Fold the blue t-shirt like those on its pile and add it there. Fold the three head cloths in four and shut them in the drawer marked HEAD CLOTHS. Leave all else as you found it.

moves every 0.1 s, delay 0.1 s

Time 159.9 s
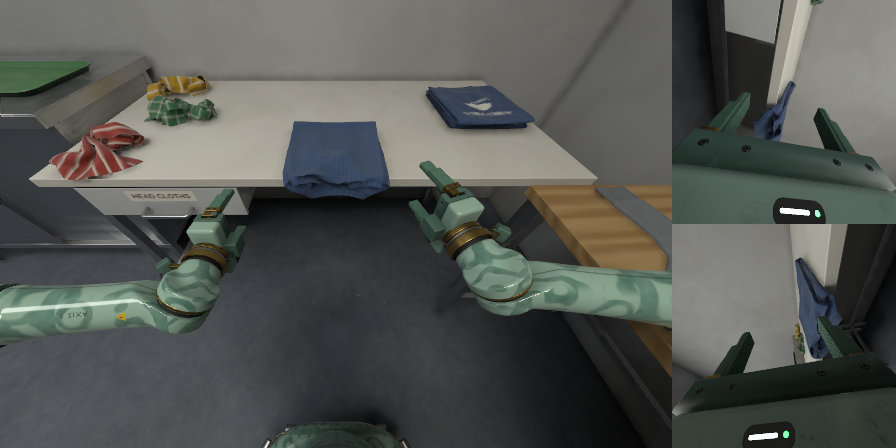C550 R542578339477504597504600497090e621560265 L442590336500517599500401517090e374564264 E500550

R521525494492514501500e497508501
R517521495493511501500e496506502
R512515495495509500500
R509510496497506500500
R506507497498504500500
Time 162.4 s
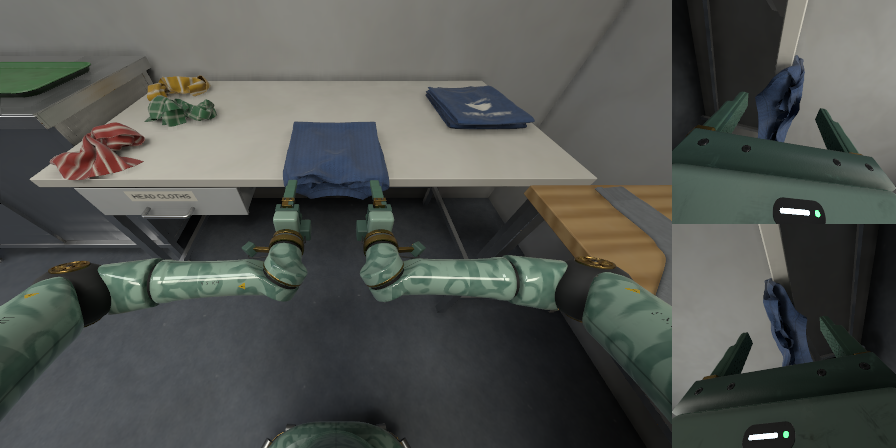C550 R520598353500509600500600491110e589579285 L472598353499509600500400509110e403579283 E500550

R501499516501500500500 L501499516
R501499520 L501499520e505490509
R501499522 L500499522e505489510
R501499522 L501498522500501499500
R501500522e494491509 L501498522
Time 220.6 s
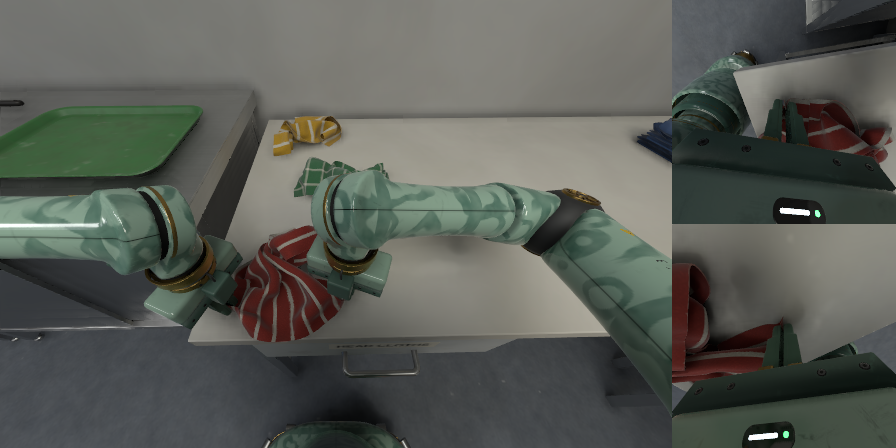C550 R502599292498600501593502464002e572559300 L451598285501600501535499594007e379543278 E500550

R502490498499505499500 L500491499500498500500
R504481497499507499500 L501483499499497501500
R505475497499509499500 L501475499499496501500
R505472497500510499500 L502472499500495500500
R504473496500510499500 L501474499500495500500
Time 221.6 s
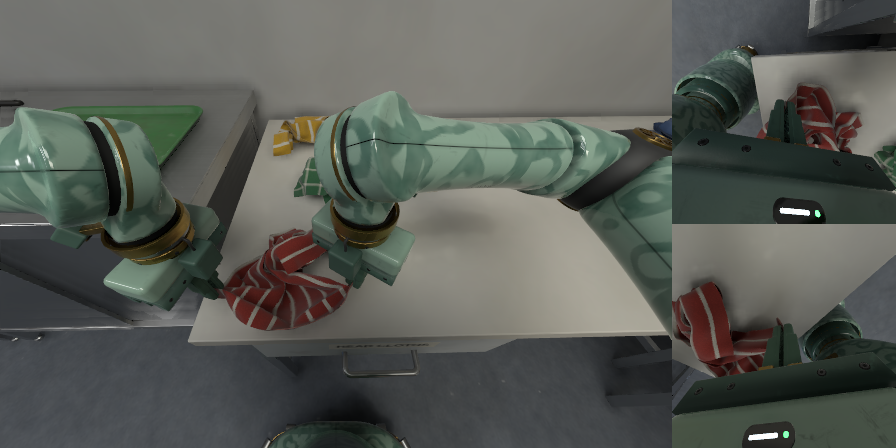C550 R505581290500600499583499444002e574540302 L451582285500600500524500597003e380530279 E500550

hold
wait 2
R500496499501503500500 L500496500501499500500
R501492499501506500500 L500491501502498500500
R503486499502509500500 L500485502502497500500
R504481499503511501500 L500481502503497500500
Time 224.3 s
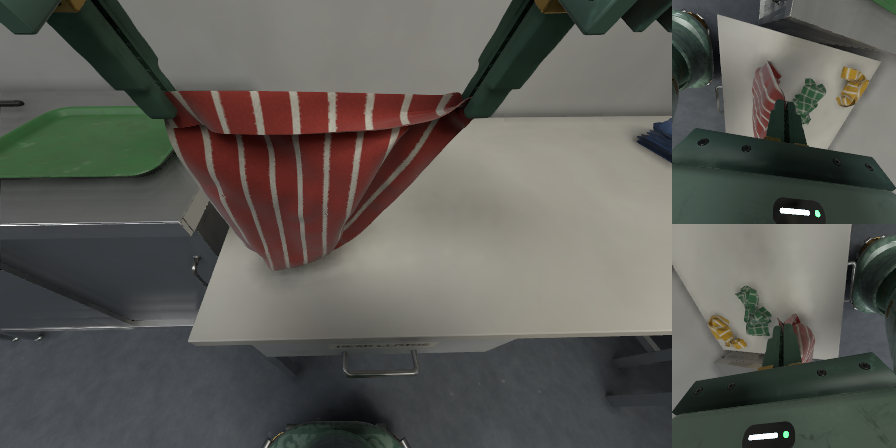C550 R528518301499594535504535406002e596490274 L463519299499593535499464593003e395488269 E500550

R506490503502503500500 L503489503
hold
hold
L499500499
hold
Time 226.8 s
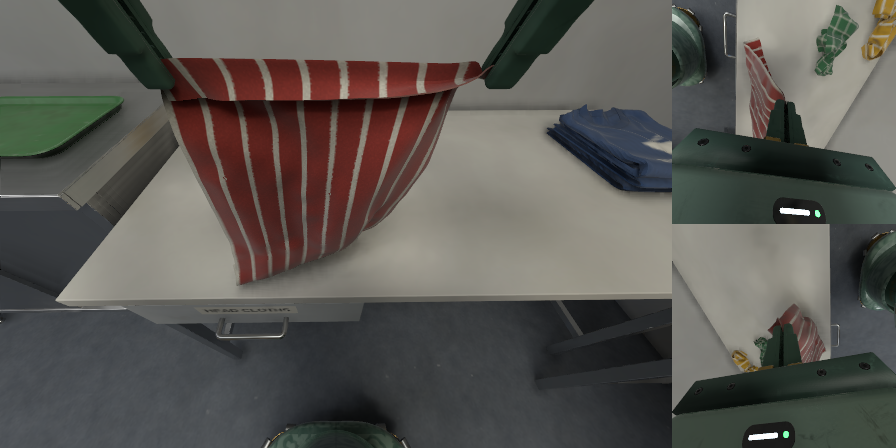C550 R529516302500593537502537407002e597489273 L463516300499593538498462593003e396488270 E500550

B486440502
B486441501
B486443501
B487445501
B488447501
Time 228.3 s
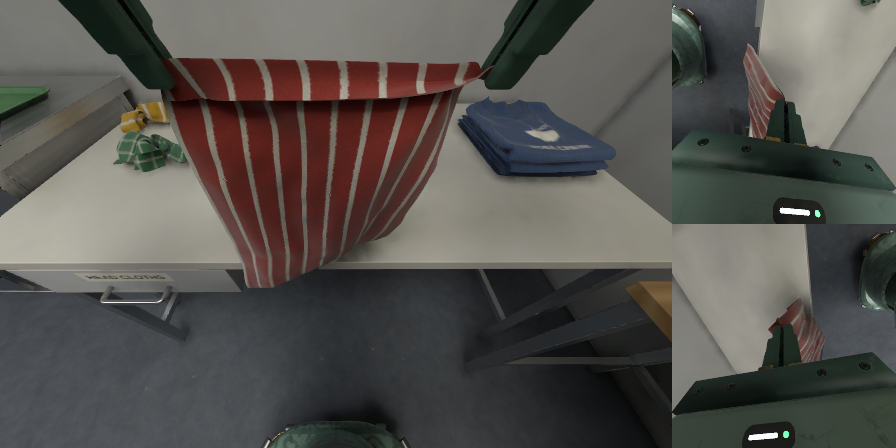C550 R529516301499593537502537407002e596489273 L463516300499593538499462593003e396488270 E500550

B498494500
hold
hold
hold
hold
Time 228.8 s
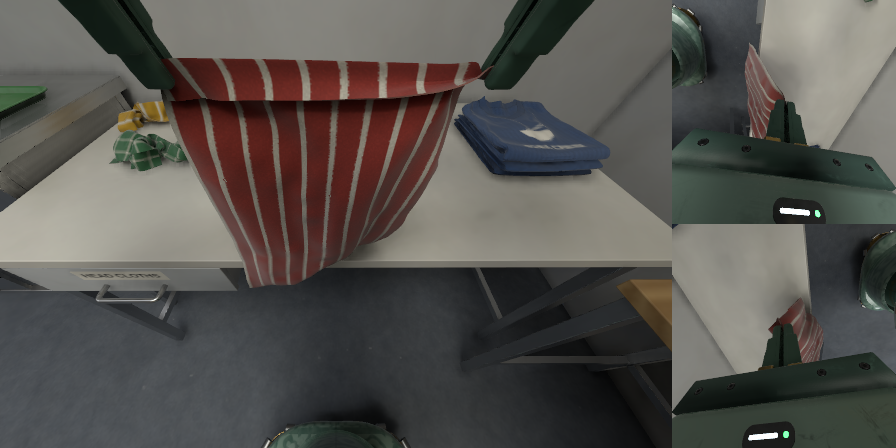C550 R529516301500593537502537407002e597489273 L463516300499593538499462593003e396488270 E500550

hold
hold
hold
hold
hold
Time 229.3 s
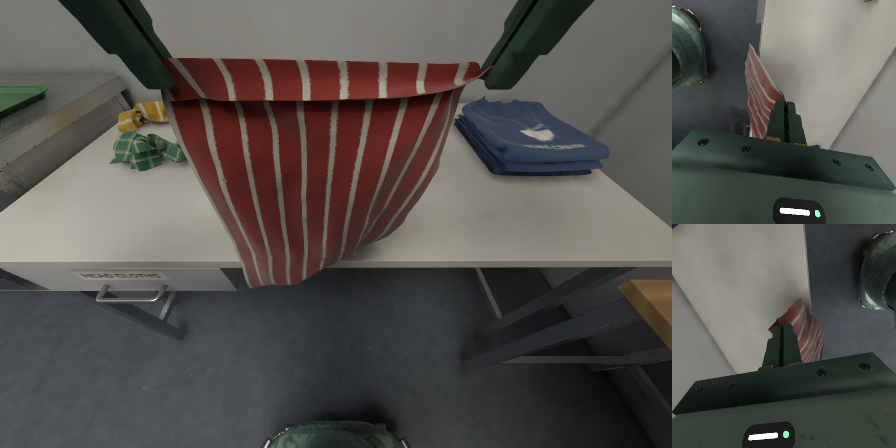C550 R529516301500593537502537407002e597489273 L463516300499593538499462593003e396488270 E500550

hold
hold
hold
hold
hold
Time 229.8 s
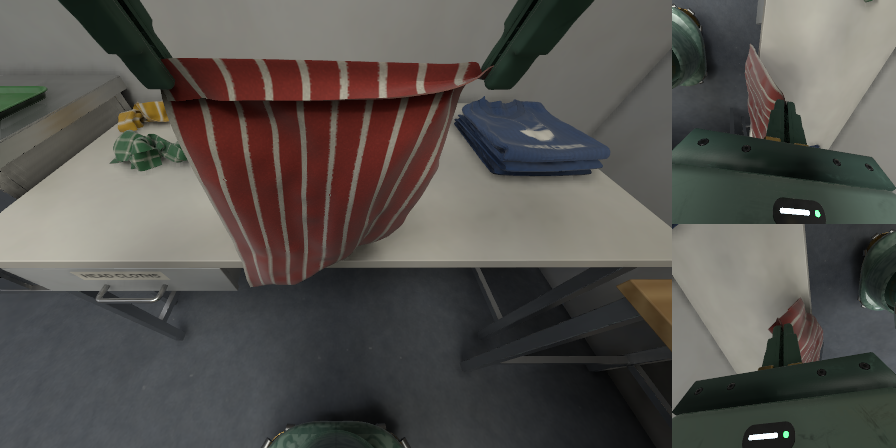C550 R529516301500593537502537407002e597489273 L463516300499593538498462593003e396488270 E500550

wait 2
B498500500
B488500500
B472500500
B459500500
R500497494 L500497494 B455500500
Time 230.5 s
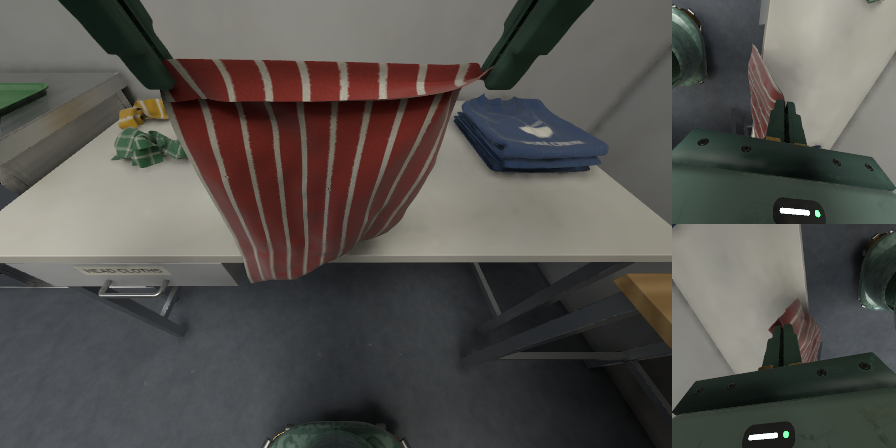C550 R529516301500593536502536407002e597489269 L463516300499593537498463593003e396487266 E500550

B459500500
B471500499
hold
hold
hold
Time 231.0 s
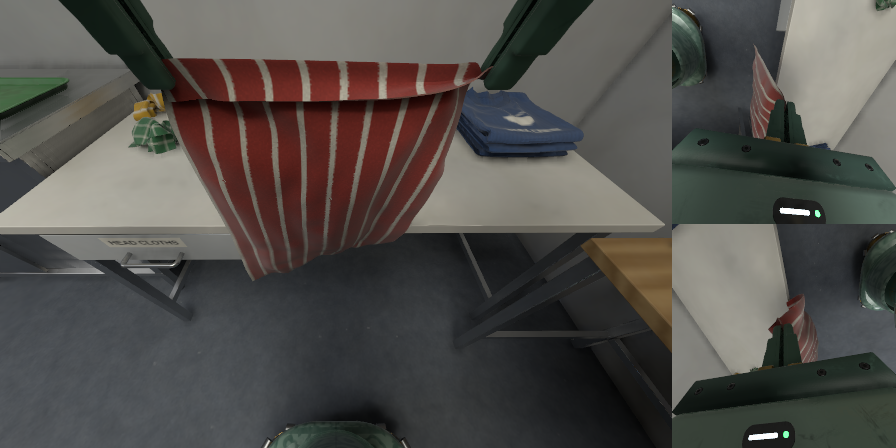C550 R529516302500593537502537407002e597490273 L463516300499592538499462592003e396488270 E500550

hold
hold
hold
hold
hold
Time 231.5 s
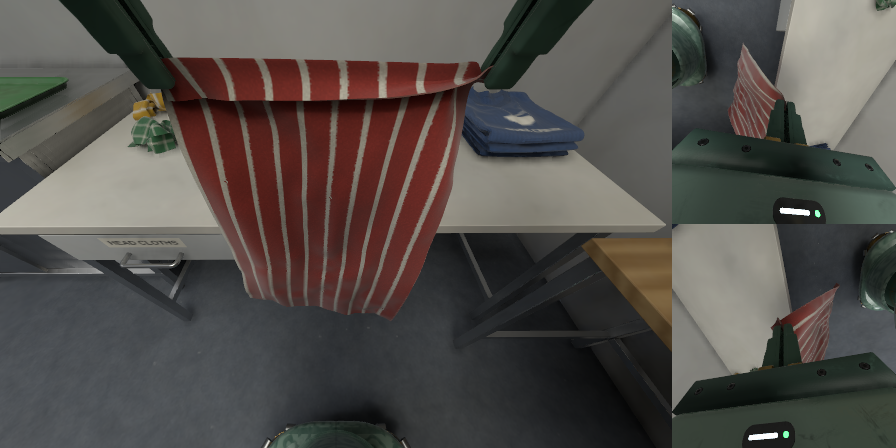C550 R529516302500593537502537407002e597489273 L463516300499593538499462593003e396488270 E500550

hold
R500499499 L500499499
hold
hold
hold
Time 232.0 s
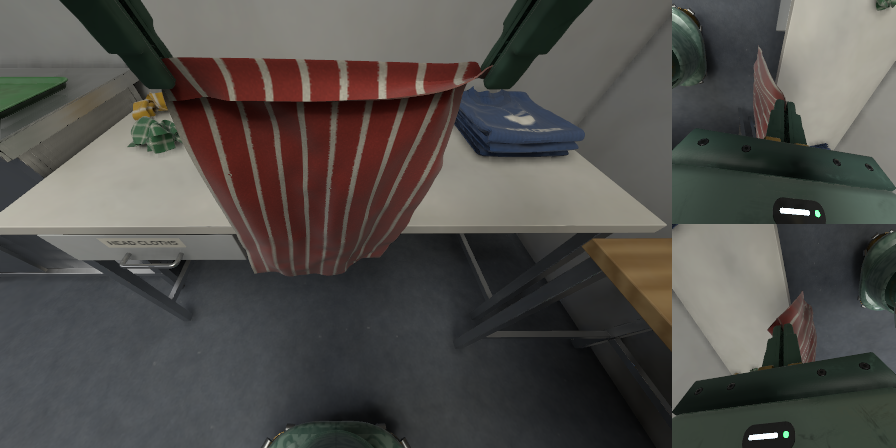C550 R529516302500593537502537407002e597489273 L463516300499593538498462593003e396488270 E500550

hold
hold
hold
hold
hold
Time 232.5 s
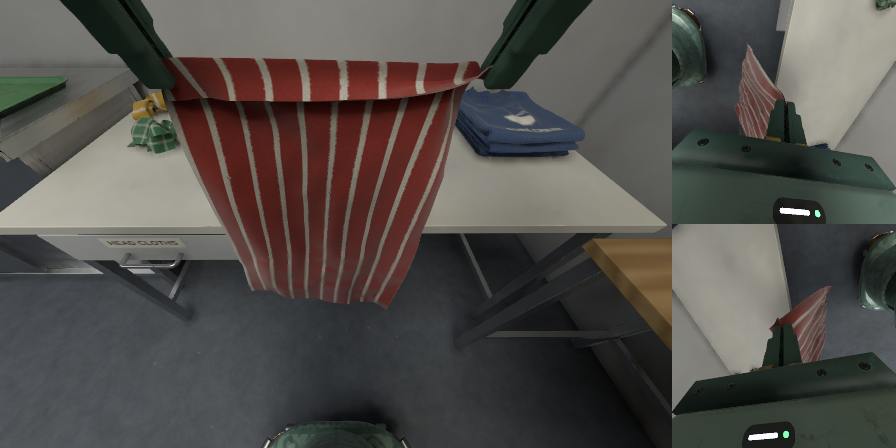C550 R529516302500593537502537407002e597489273 L463516300499593538498462593003e396488270 E500550

hold
hold
hold
hold
hold
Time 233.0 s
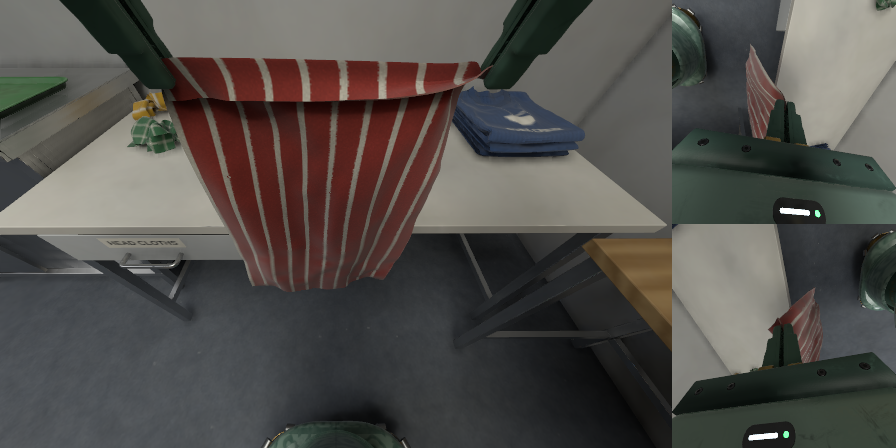C550 R529516302500593537502537407002e597489273 L463516300499593538499462593003e396488270 E500550

hold
hold
hold
hold
hold
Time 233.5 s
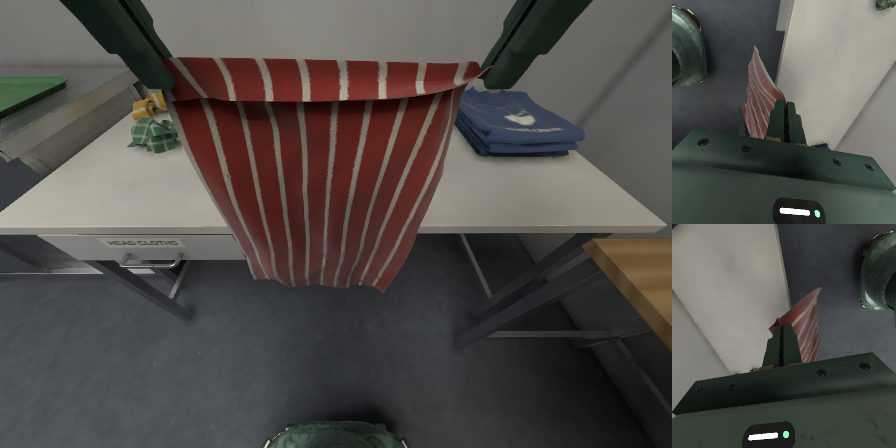C550 R529516302500593537502537407002e597489273 L463516300499593538499462593003e396488270 E500550

hold
hold
hold
hold
hold
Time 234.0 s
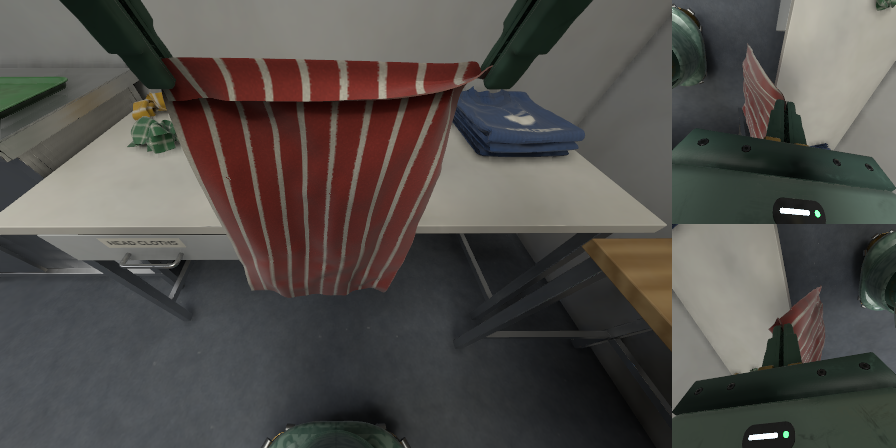C550 R529516302500593537502537407002e597489273 L463516300499593538498462593003e396488270 E500550

hold
hold
hold
hold
hold
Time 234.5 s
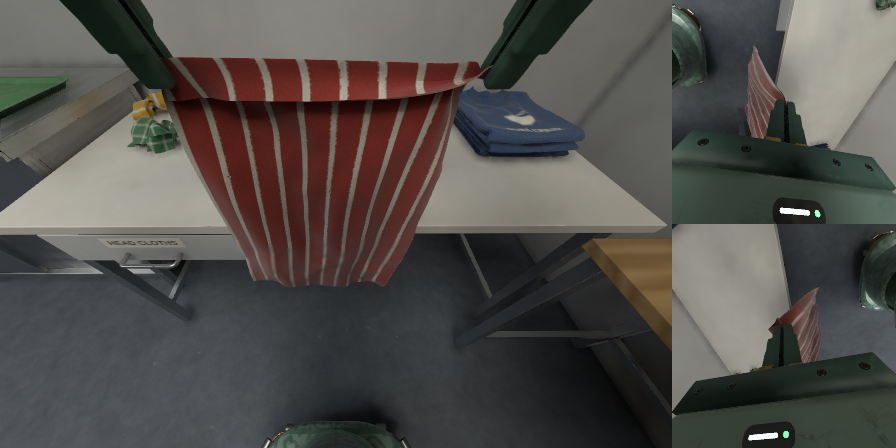C550 R529516302500593537502537407002e597489273 L463516300499593538498462593003e396488270 E500550

hold
hold
hold
hold
hold
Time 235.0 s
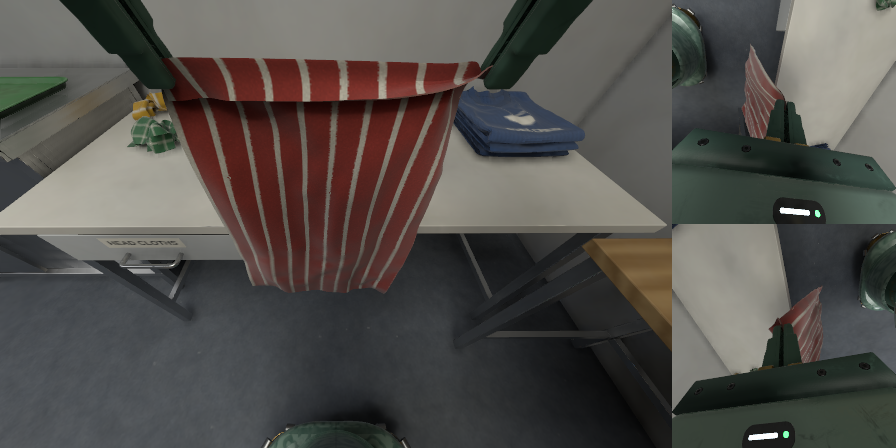C550 R529516302500593537502537407002e597489273 L463516300499593538498462593003e396488270 E500550

R500505503501500500500 L500505503501500500500
R500511508502500500500 L500511509502500500500
R500518513503501500500 L500518515503501500500
R499523517504501500500 L500523519503501500500
R499525518504500500500 L500526520504500500500
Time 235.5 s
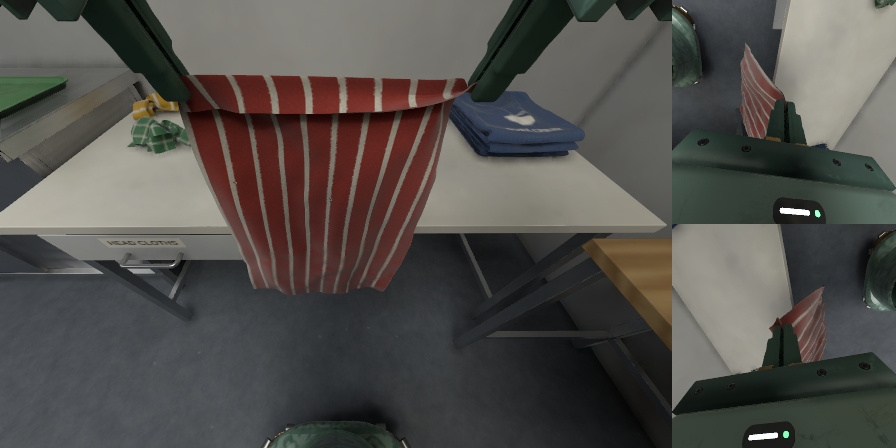C550 R529522306500592540501540408002e597494277 L464522305499591540499460591003e395493275 E500550

R499525519504500501500 L500526520504500500500
R499525519504501501500 L501526519504501500500
R499526518504501500500 L501526519504501500500
R500527518504500500500 L500526519504500500500
R500527518504500500500 L500526519503500499500
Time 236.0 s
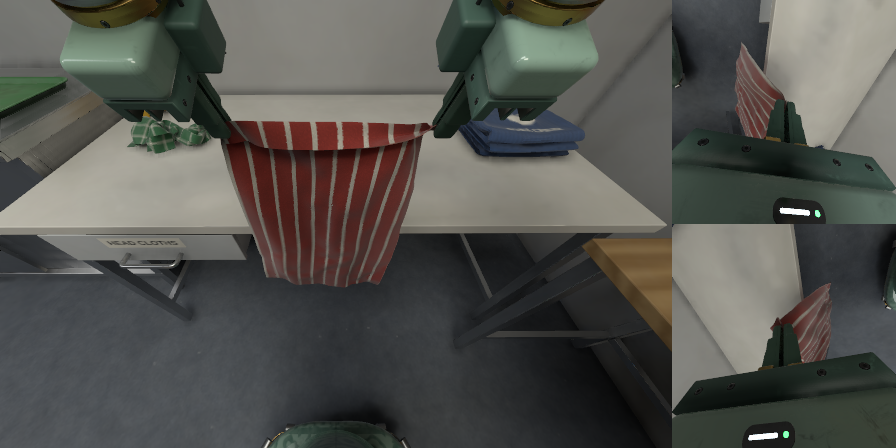C550 R529536316500589546500546411002e598506284 L464536316499589547500453589003e394504282 E500550

R500526518503500500500e501527512 L500527518503500500500e497514506
R500527517503500500500e500516508 L500527518503500500500e499527512
R500527517504500500500e501528510 L500526518504500500500
R500527519504500500500e501533511 L499528519504500500500
R500526520503500501500e500529508 L499526519504500500500
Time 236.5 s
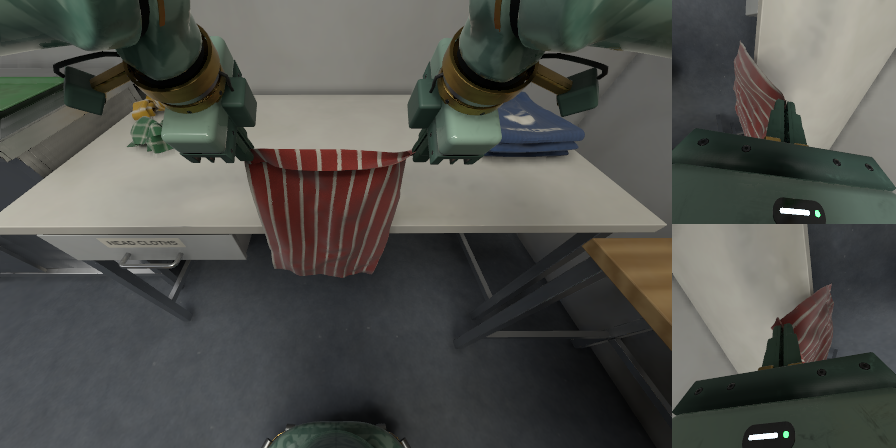C550 R529551326500586551500551414002e599520290 L464551326500586551500449586003e394518288 E500550

R500525519503500500500e501526506 L500525518503500500500
R501524521504500500500 L500524521503500500500
R500524523504500500500 L500524523504500500500
R500523523503500500500 L500523523504500500500
R500522524503500500500 L500522523503500499500
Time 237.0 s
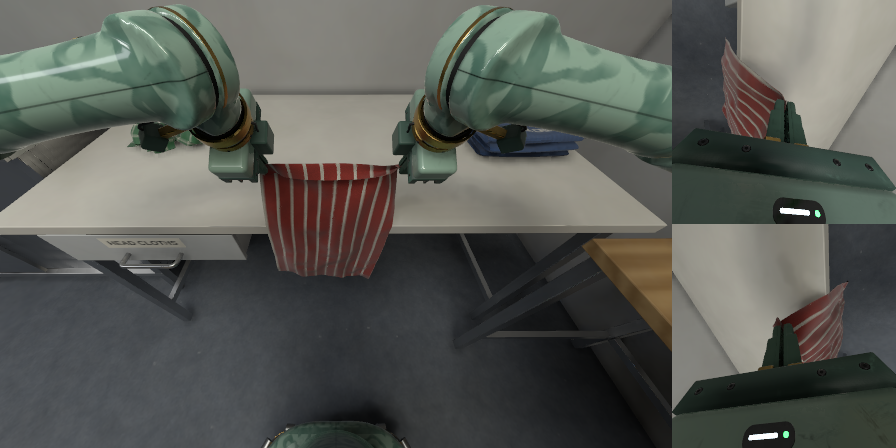C550 R529565338500583556500556417002e598533293 L464565338499583556500444583003e395531291 E500550

R500520525504500500500 L500521524503500500500
R499520526504500500500 L500520526503500500500
R500519527503499501500 L500518527503500500500
R500517527503499501500 L500517527504501500500
R500515528504500500500 L500516528504501500500
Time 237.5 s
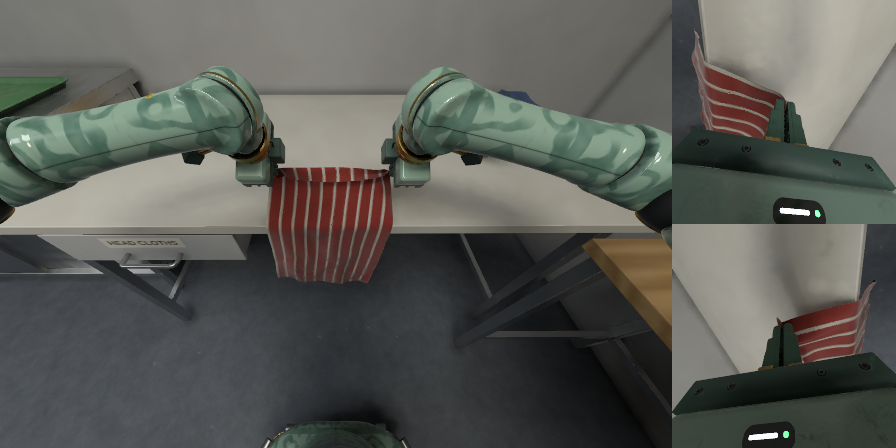C550 R529576352500580560500560420002e595544294 L464576352499580560500440580003e398541293 E500550

R499515529504500500500 L500515529503500499500
R499514530503500500500 L500513530503500499500
R500512531503500500500 L500512530503500500500
R500510531503500501500 L500510531503500500500
R500509531503500501500 L500510531503500500500
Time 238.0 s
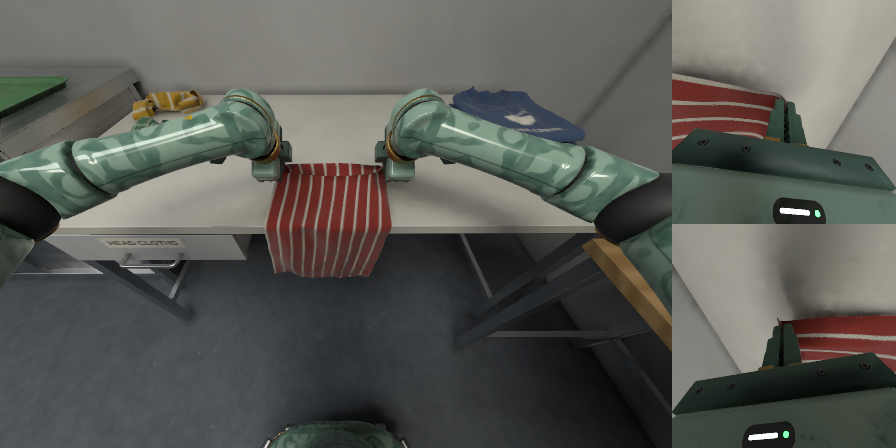C550 R529584368500577564500564423002e589551296 L464584368499577564500436577003e403548296 E500550

R499508532503500500500 L500508531503500499500
R499506532503500500500 L500507531503500499500
R499504526 L500504526
R500502518 L501502518502500500500
R500499509502499500500 L501499509
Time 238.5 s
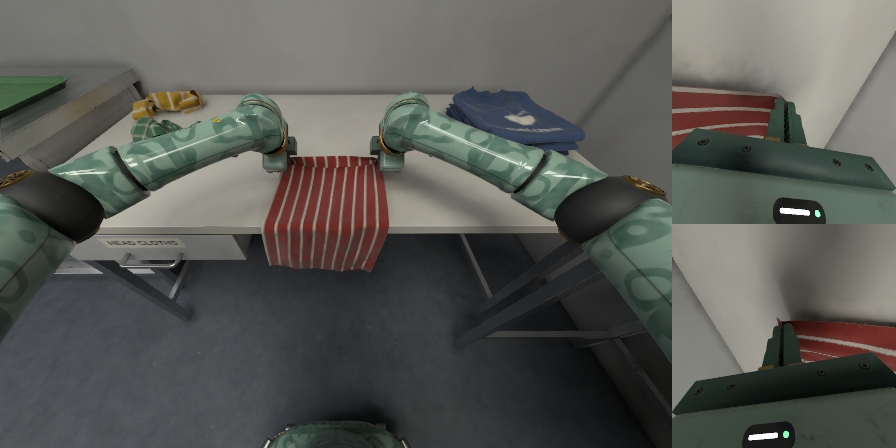C550 R529589384500575566500566425002e581553299 L463589384500575566500434575003e411551298 E500550

L500498503
R500498500
hold
hold
hold
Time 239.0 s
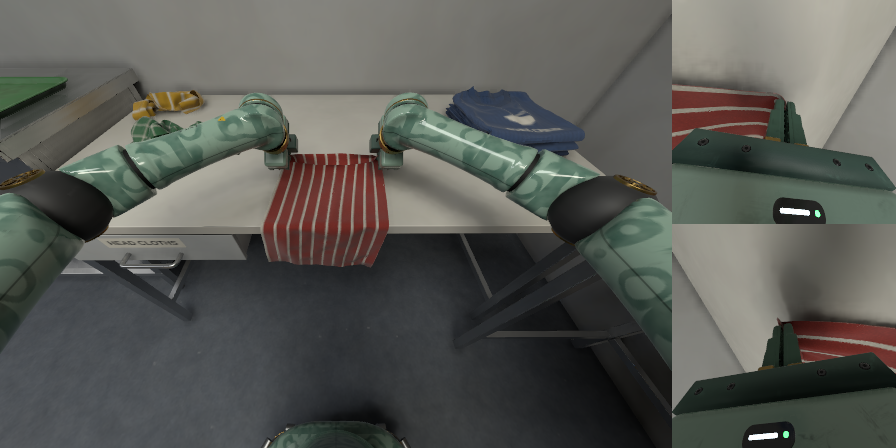C550 R529589385500574567501567426002e581553299 L464589385500574567500433574003e412551299 E500550

hold
R500498499
hold
hold
hold
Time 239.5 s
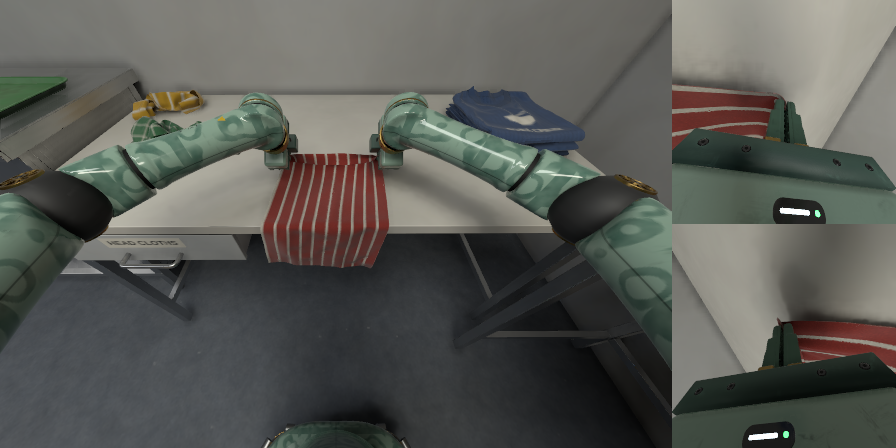C550 R529588385500574567501567426002e581553299 L464588385500574567500433574003e412551299 E500550

R500499500 L500499499
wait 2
B502500500
B504500500
B505500500
B506500500
B507500500
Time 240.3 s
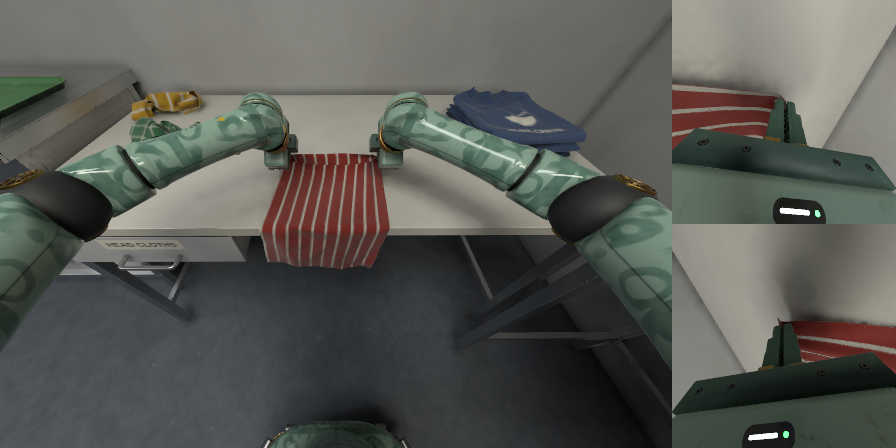C550 R529588385500574567501567426002e581553299 L464588385500574567500433574003e412551299 E500550

B508500500
B509500501
B511500501
B512500500
B513500500
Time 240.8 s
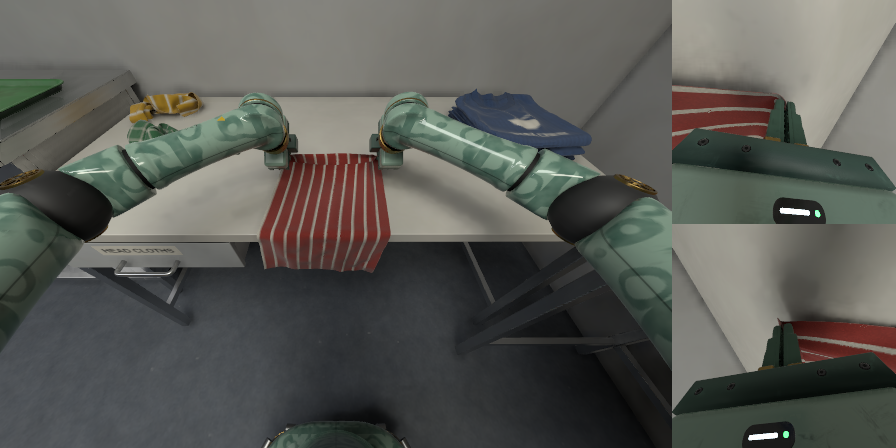C550 R529588385500574567501567426002e581553299 L464588385500574567500433574003e412551299 E500550

B513500500
B514500501
B515500501
B516500500
B517500500
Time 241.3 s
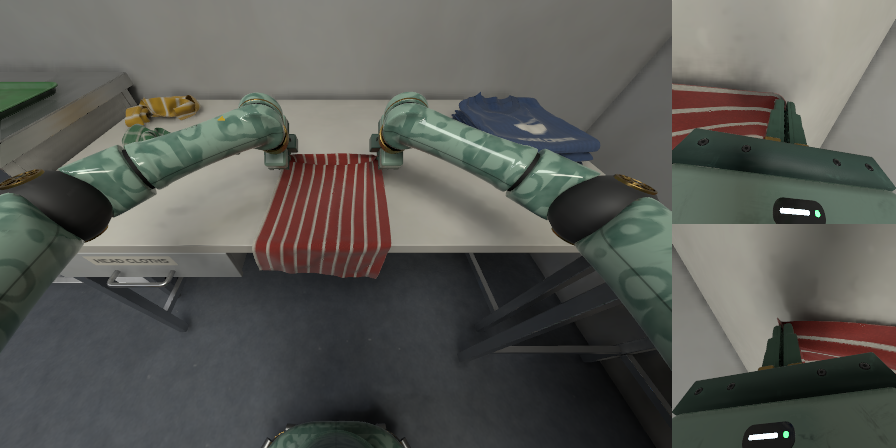C550 R529588385500574567501567426002e581553299 L464588385500574567500433574003e412551299 E500550

B517500501
B517500501
B517499500
B518499500
B518500501
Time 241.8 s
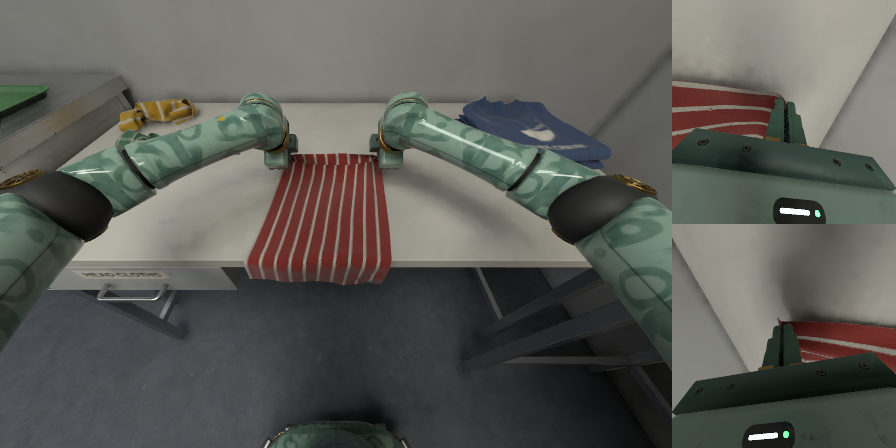C550 R528588385500574567501567426002e581553299 L464588385500574567500433574003e411551299 E500550

B518500501
B518500500
B519500500
B518500500
B517500501
